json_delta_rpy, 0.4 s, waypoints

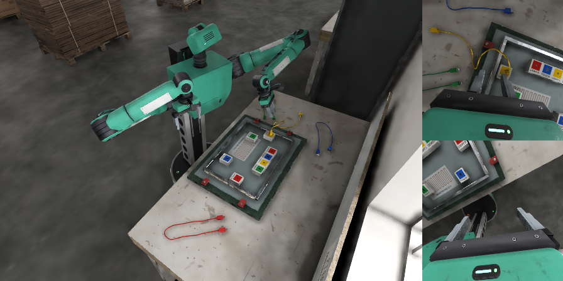R 333 -278 299, 0 0 -100, 0 -100 0, 110. L 430 225 145, 39 20 -90, 46 -89 0, 38. Base. Camera 1093 -696 1053, -56 41 -72, 61 79 -3

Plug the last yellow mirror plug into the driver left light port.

{"right": {"position": {"x": -0.1, "y": 0.8, "z": 0.2}}, "left": {"position": {"x": 2.8, "y": 78.2, "z": 11.8}, "rotation": {"roll": -7.6, "pitch": 14.4, "yaw": -19.9}}}
